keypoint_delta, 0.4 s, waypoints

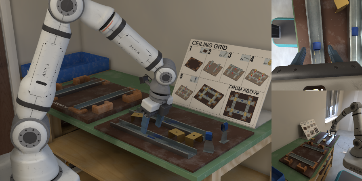R 36 561 1229, -21 95 22, 72 0 69, 63. Camera 1471, -1 33 94, 100 3 0

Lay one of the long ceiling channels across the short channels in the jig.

R497532504528499527469499472
